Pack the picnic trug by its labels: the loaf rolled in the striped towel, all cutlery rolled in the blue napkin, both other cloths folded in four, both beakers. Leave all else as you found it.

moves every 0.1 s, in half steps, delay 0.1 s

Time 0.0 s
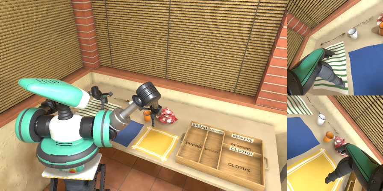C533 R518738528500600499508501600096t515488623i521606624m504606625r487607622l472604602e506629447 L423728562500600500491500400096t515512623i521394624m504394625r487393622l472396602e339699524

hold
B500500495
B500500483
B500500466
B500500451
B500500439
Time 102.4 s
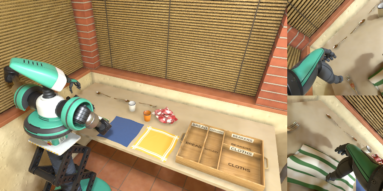C533 R375764590500600500544500590091t515494624i521600626m504600626r487600622l472600605e427739515 L345733633500600500441500419069t515495624i521411625m504411625r487410622l472408608e259660574

R496524499500500500500
hold
hold
hold
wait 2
R500502500e506496503
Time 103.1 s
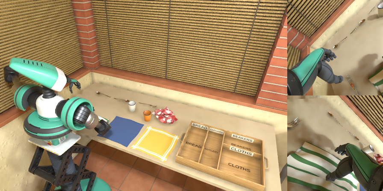C533 R374768590500600500544500590090t515494624i521599626m504600626r487600622l472600605e427740513 L345733633500600500441500419069t515495624i521411625m504411625r487410622l472408608e259660574

R500508500
R502510500
R502512500
R500512500
R500512498
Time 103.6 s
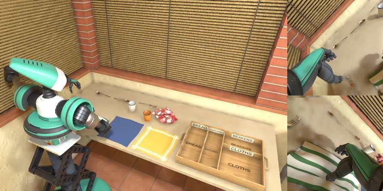C533 R374771590500600500544500590090t515494624i521599626m504599626r487600622l472600605e427740513 L345733633500600500441500419069t515495624i521411625m504411625r487410622l472408608e259660574

R500510498
R500512500
R500512500
R500512500
R500512500
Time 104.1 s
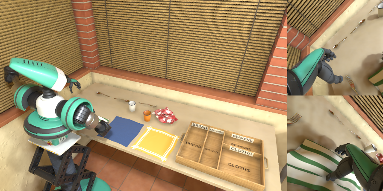C533 R374773590500600500544500590090t515494624i521599626m504599626r487600622l472600605e427740512 L345733633500600500441500419069t515495624i521411625m504411625r487410622l472408608e259660574

R500510500
R500508500
R500508500
hold
hold
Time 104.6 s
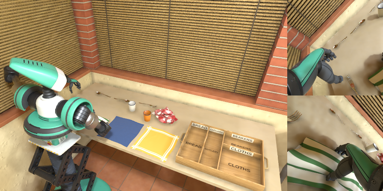C533 R374776590500600500544500590090t515494624i521599626m504599626r487600622l472600605e427741512 L345733633500600500441500419069t515495624i521411625m504411625r487410622l472408608e259660574

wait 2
Rt500503500i500498500m500498500r500498500
Rt500509500i500492500m500492500r500492500l500496502
Rt500512500i500489500m500488500r500489500l500493503
Rt500512500i500489500m500488500r500489500l500493503
Rt500512500i500489500m500488500r500489500l500493503
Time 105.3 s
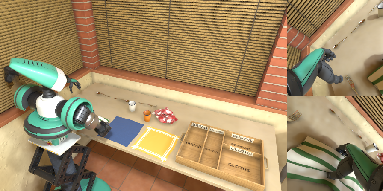C533 R374776590500600500544500590068t515505624i521588626m504588626r487589622l472594607e427741511 L345733633500600500441500419069t515495624i521411625m504411625r487410622l472408608e259660574

Rt500512500i500489500m500488500r500488500l500490502
Rt499500500i500489500m500488500r500488500l500486501
Rt499502500i500500499m500500499r501499500l500493500
Rt499513501i500498500m501499499r501499499l500498500
Rt500523500i500495500m501498499r501497499
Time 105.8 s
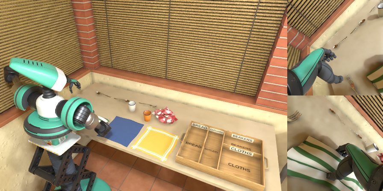C533 R374776590500600500544500590066t515502624i521583625m504583625r487583622l472582609e427741511 L345733633500600500441500419069t515495624i521411625m504411625r487410622l472408608e259660574

Rt501525498i499491499m500495499r500498499l500499500
Rt500524498
Rm500494499
hold
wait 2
R502484500
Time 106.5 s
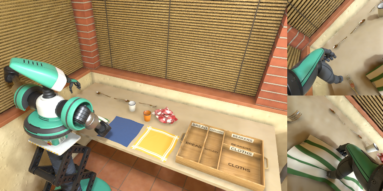C533 R374776590500600500544500590064t517505624i521584625m503584625r487584621l472582609e427741511 L345733633500600500441500419069t515495624i521411625m504411625r487410622l472408608e259660574

R502468500500498500500
R504450501
R504438501500496498500
R506428503500494498500e508482524
R508424501500494500500e510478526
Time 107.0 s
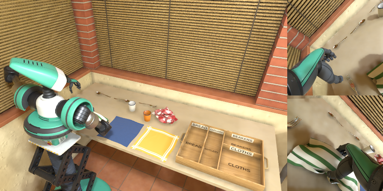C533 R375765591500600500542500591064t517505624i521584625m503584625r487584621l472582609e428738515 L345733633500600500441500419069t515495624i521411625m504411625r487410622l472408608e259660574

R512428500500494500500
R516434501500494500500
R522444499500486500500
R526452500500478500500
R533460499500474500500e551474500
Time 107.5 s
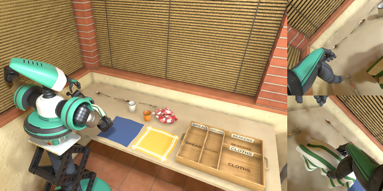C533 R378750591500600500535500594064t517505624i521584625m503584625r487584621l472582609e431735518 L345733633500600500441500419069t515495624i521411625m504411625r487410622l472408608e259660574

R537468498500472500500e563466498
R541474498500472500500e560472489
R541476498500472500500i500489500e548482481
R541476496500472500500e542484478
R541476496500472500500
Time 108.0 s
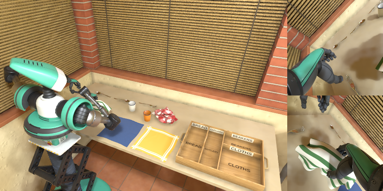C533 R388742591500600500511500599064t517505624i521585625m503584625r487584621l472582609e445729516 L345733633500600500441500419069t515495624i521411625m504411625r487410622l472408608e259660574

R541476496500472500500
R543476499500472500500
R543478499500472500500
R541478496500474500500
R541478496500474500500
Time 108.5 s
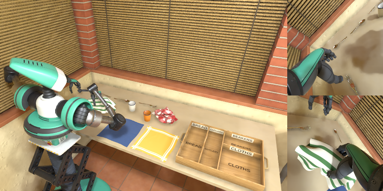C533 R399736590500600500485500599064t517505624i521585625m504584625r487584621l472582609e455725510 L345733633500600500441500419069t515495624i521411625m504411625r487410622l472408608e259660574

R541478496500472500500
R543480497500472500500
R543484497500472500500
R543486495500472500500
R543488495500472500500
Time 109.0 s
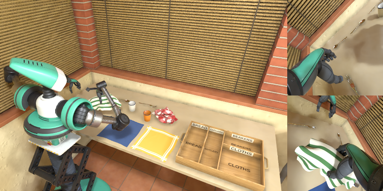C533 R410731590500600500461500592064t517505624i521585625m504584625r487584621l472582609e462720504 L345733633500600500441500419069t515495624i521411625m504411625r487410622l472408608e259660574

R543490495500472500500
R543494495500474500500
R544494493500474500500
R544494493498472500500
R544494493500472498500
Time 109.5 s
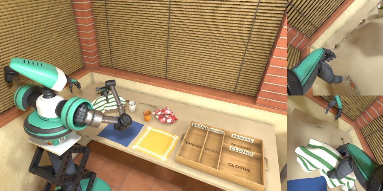C533 R421729588500600501439499580064t517505624i521585625m504584625r487584621l472582609e466717500 L345733633500600500441500419069t515495624i521411625m504411625r487410622l472408608e259660574

R544496493500472498500
R544496493500472500500
R543494495498472500500
R539494494500474500500
R535494493500476500500
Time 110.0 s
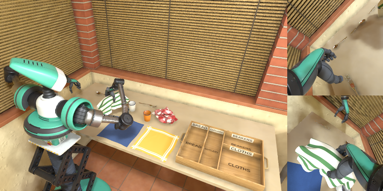C533 R433728587500600500421500561064t517505624i521585625m504584625r487584621l472582609e468714500 L345733633500600500441500419069t515495624i521411625m504411625r487410622l472408608e259660574

R533496495500480500500
R527496496500482500500
R521498497500486498500
R514498498498490498500
hold
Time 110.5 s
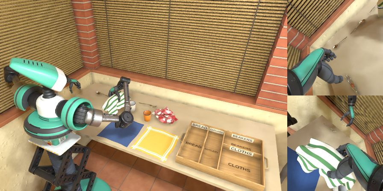C533 R441728586500600501411500546064t517505624i521585625m504584625r487584621l472582609e469712501 L345733633500600500441500419069t515495624i521411625m504411625r487410622l472408608e259660574

R502498498
hold
hold
hold
hold
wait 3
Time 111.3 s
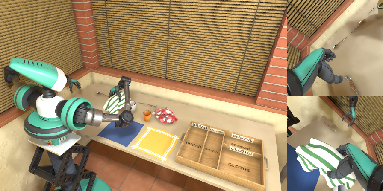C533 R442728586500600500410501545064t517505624i521585625m504584625r487584621l472582609e469712502 L345733633500600500441500419069t515495624i521411625m504411625r487410622l472408608e259660574

hold
hold
hold
hold
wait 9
R500482500
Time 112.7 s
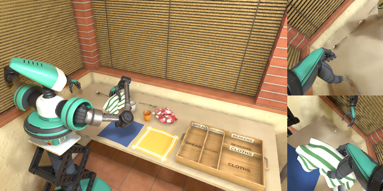C533 R442728586500600500410501545064t517505624i521585625m504584625r487584621l472582609e469712502 L345733633500600500441500419069t515495624i521411625m504411625r487410622l472408608e259660574

R500466502
R500458502502498500500
R500460500
R500474500
R500490500500500502500
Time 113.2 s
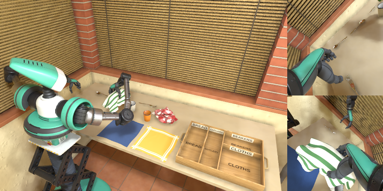C533 R442719586500600501410500544064t517505624i521585625m504584625r487584621l472582609e469709504 L345733633500600500441500419069t515495624i521411625m504411625r487410622l472408608e259660574

hold
hold
hold
hold
hold
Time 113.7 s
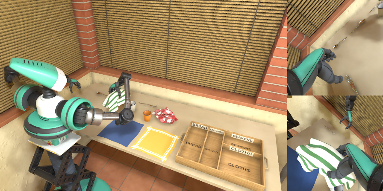C533 R442719586499600500410499544064t517505624i521585625m504584625r487584621l472582609e469709505 L345733633500600500441500419069t515495624i521411625m504411625r487410622l472408608e259660574

hold
hold
B500498500
B500496500
B499494500
R502498498 B499493500
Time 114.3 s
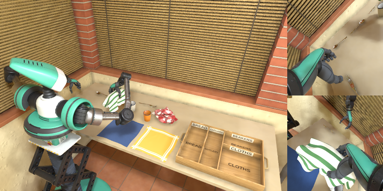C533 R443719586499600500410499544064t517505624i521585625m504584625r487584621l472582609e470709504 L346733633500600500441500419069t515495624i521411625m504411625r487410622l472408608e260660573

B499492500
B499492500
L500500500 B499491500
B499490500
B499489500
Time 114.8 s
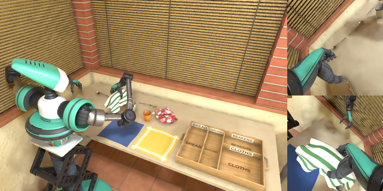C533 R446719583499600500410499544064t517505624i521585625m504584625r487584621l472582609e473708502 L349733631500600500441500419069t515495624i521411625m504411625r487410622l472408608e263660571

B499489500
B499489501
B499490501
B500491500
B500492500
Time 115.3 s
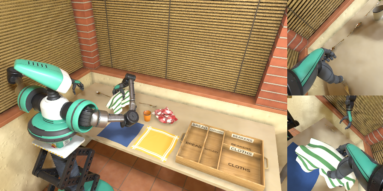C533 R451719580499600500410499544064t517505624i521585625m504584625r487584621l472582609e478708499 L354733627500600500441500419069t515495624i521411625m504411625r487410622l472408608e269660568

B499493500
B499494500
B500495500
hold
B500499500
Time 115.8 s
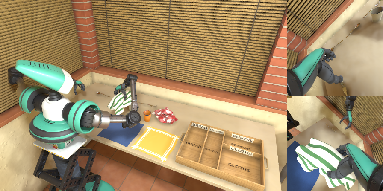C533 R454719579499600500410499544064t517505624i521585625m504584625r487584621l472582609e481708498 L357733626500600500441500419069t515495624i521411625m504411625r487410622l472408608e271660566

B499499500
B499497500
B500496500
B500495500
B499493500
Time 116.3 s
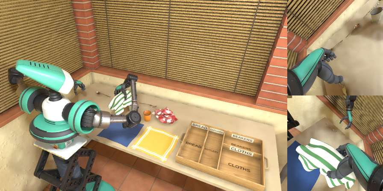C533 R455719578499600500410499544064t517505624i521585625m504584625r487584621l472582609e482708497 L358733625500600500441500419069t515495624i521411625m504411625r487410622l472408608e272660566

B499492500
B499491500
B499490500
B499490500
B499490500
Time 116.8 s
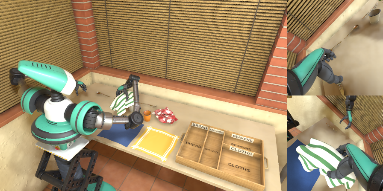C533 R459719576499600500410499544064t517505624i521585625m504584625r487584621l472582609e486708494 L362733623500600500441500419069t515495624i521411625m504411625r487410622l472408608e276660563

B499490500
B499489500
B499490500
B499491501
B500493500
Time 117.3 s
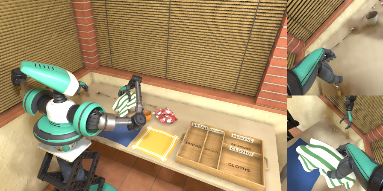C533 R463719573499600500410499544064t517505624i521585625m504584625r487584621l472582609e491708491 L367733620500600500441500419069t515495624i521411625m504411625r487410622l472408608e281660560

B500494500
B500496500
B499497500
hold
hold
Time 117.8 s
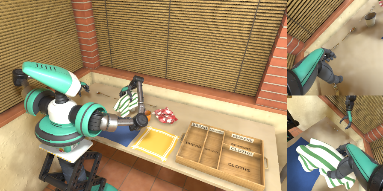C533 R466719572499600500410499544064t517505624i521585625m504584625r487584621l472582609e492708490 L369733619500600500441500419069t515495624i521411625m504411625r487410622l472408608e282660559

B500498500
B500496500
B500494501
B500493500
B499492500
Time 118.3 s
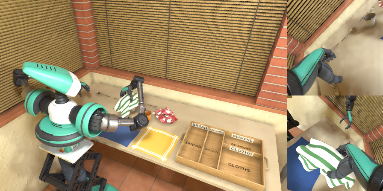C533 R466719571499600500410499544064t517505624i521585625m504584625r487584621l472582609e494708490 L370733618500600500441500419069t515495624i521411625m504411625r487410622l472408608e284660558

B499491500
B499490501
B499490500
B499489500
B499489500
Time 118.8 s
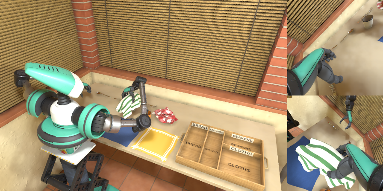C533 R471719569499600500410499544064t517505624i521585625m504584625r487584621l472582609e498708487 L374733615500600500442500419069t515495624i521411625m504411625r487410622l472408608e288660556

B499490500
B499491500
B499491500
B499493500
B500494500
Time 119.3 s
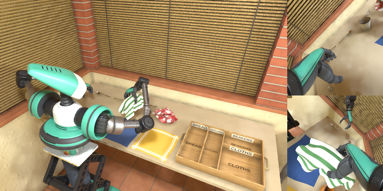C533 R475719566499600500410499544064t517505624i521585625m504584625r487584621l472582609e503708484 L379733612500600500442500419069t515495624i521411625m504411625r487410622l472408608e293660553

B500496500
B500497500
hold
B500499500
B499498500
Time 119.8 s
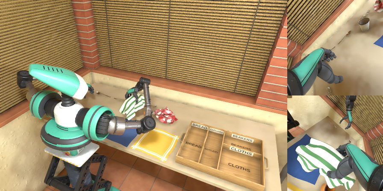C533 R477719565499600500410499544064t517505624i521585625m504584625r487584621l472582609e504708484 L380733612500600500442500419069t515495624i521411625m504411625r487410622l472408608e294660552

B499496500
B500494500
B500493500
B499492501
B499491501
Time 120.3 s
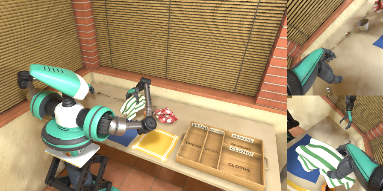C533 R479719564499600500410499544064t517505624i521585625m504584625r487584621l472582609e506708482 L382733611500600500442500419069t515495624i521411625m504411625r487410622l472408608e296660551

B499490500
B499490500
B499490500
B499489500
B499489500
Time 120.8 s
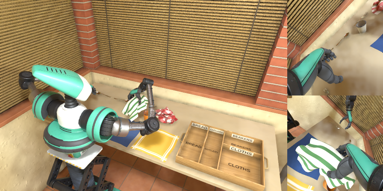C533 R483719561499600500410499543064t517505624i521585625m504584625r487584621l472582609e510708480 L386733608500600500442500419069t515495624i521411625m504411625r487410622l472408608e300660548

B499490500
B499492500
B499492500
B500493500
B500495500
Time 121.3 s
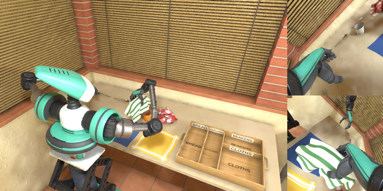C533 R487719558499600500410499543064t517505624i521585625m504584625r487584621l472582609e515708477 L391733605500600500442500419069t515495624i521411625m504411625r487410622l472408608e305660545

B500497500
hold
hold
B499498500
B499496500
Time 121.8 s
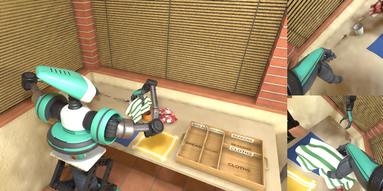C533 R489719558499600500410499543064t517505624i521585625m504584625r487584621l472582609e516708476 L392733605500600500442500419069t515495624i521411625m504411625r487410622l472408608e306660545

B500495500
B500494500
B499493500
B499492500
B499491500
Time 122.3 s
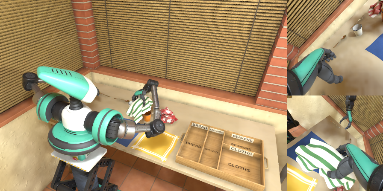C533 R491719556499600500410499543064t517505624i521585625m504584625r487584621l472582609e518708475 L394733603500600500442500419069t515495624i521411625m504411625r487410622l472408608e308660543

B499489501
B499489501
B499489500
B499490500
B499490500
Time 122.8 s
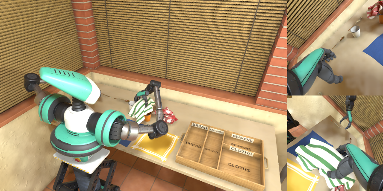C533 R496719553499600500410499543064t517505624i521585625m504584625r487584621l472582609e524708472 L399733600500600500442500419069t515495624i521411625m504411625r487410622l472408608e313660540

B499491500
B499492500
B500493500
B500494500
B500496500
